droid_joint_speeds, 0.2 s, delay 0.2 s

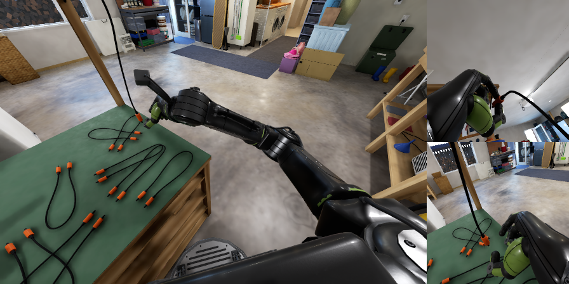R joints 66 13 -58 112 29 -80 104, 497 113 208, 17 74 -65, 98 -17 7, 19, tips 17 23 106, 17 71 107, 6 44 75, -10 40 66, -21 39 60. L joints 94 37 -34 96 21 -40 43, 560 195 668, 96 -28 0, 0 0 -100, 2, tips 17 -34 106, 19 -57 108, 7 -45 63, -10 -43 56, -22 -42 51. Torso joints 376. Base. Camera 100 -15 493, 65 -14 -74, -21 -98 0

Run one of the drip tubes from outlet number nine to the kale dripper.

[0.15, -0.31, -0.09, -0.39, 0.03, -0.10, -0.08, 0.80, 0.000, 0.000, 0.000, 0.000, 0.000, 0.000, 0.000, 0.000, 0.000, 0.000, 0.000, 0.000, 0.000, 0.000, 0.000, 0.00, 0.00, 0.00, 0.00, 0.00, 0.00, 0.00, 0.99, 0.000, 0.000, 0.000, 0.000, 0.000, 0.000, 0.000, 0.000, 0.000, 0.000, 0.000, 0.000, 0.000, 0.000, 0.000, 0.000, 0.000, 0.000, 0.00]
